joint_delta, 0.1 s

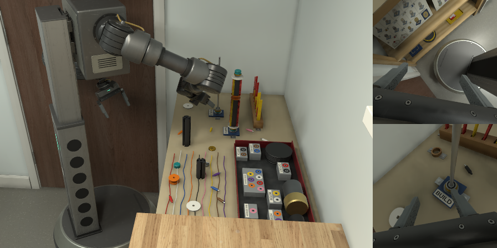R joints 65 21 -115 100 -7 -57 -75, 543 -45 835, 67 28 -69, 38 -92 0, 66. L joints -29 28 -68 136 55 -60 106, 133 104 808, 30 -34 -89, -95 -18 -25, 110. Torso joints 820. Base. Camera -273 -1612 1814, 35 77 -53, 91 -41 1

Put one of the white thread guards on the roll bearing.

R467437524494472436517500 L498498501499502502496500 B500500500
